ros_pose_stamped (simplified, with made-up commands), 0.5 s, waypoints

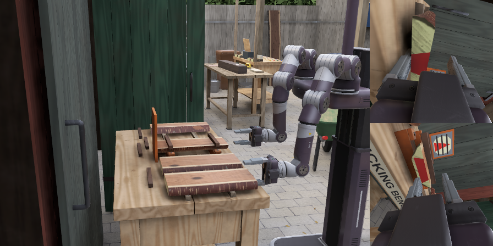R 481 -5 78, 100 1 0, 0 0 100, 46. L 555 383 54, 100 1 -3, 3 1 100, 80. Base. Camera 1005 1684 630, -15 -95 -26, -99 15 0
right_pose: {position: {x: 0.4806, y: -0.0051, z: 0.0782}, orientation: {x: 0.497, y: 0.503, z: 0.501, w: 0.498}}
right_gripper: {position: 0.0465}
left_pose: {position: {x: 0.5555, y: 0.3829, z: 0.0542}, orientation: {x: 0.504, y: 0.513, z: 0.493, w: 0.490}}
left_gripper: {position: 0.0795}
base: {forward: 0.0000, left: 0.0000, turn_left: 0.000}

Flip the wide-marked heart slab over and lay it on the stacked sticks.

right_pose: {position: {x: 0.4818, y: -0.0047, z: 0.0778}, orientation: {x: 0.497, y: 0.503, z: 0.501, w: 0.499}}
left_pose: {position: {x: 0.5929, y: 0.3827, z: 0.0533}, orientation: {x: 0.497, y: 0.508, z: 0.498, w: 0.498}}
left_gripper: {position: 0.0803}
base: {forward: 0.0001, left: 0.0000, turn_left: 0.000}
